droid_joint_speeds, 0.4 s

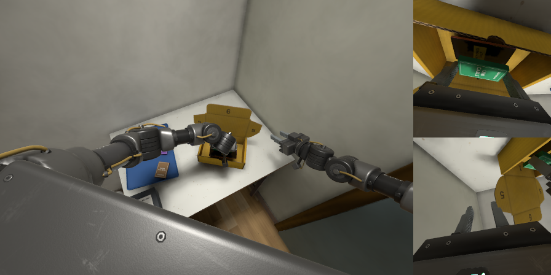R joints 57 37 -100 83 6 -10 70, 644 -151 177, 65 58 -49, -66 75 0, 40. L joints 43 11 -72 69 -39 -62 112, 580 80 66, 46 7 -89, -13 99 1, 99. Torso joints 922. Base. Head 18 56. Camera 118 20 826, 53 17 -83, 30 -95 0

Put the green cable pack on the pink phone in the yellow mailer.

[0.00, 0.00, 0.00, -0.01, 0.00, 0.01, 0.00, 0.63, -0.02, -0.08, -0.19, -0.26, 0.32, 0.18, -0.14, 0.01, 0.000, 0.000, 0.000, 0.000, 0.00, 0.00]
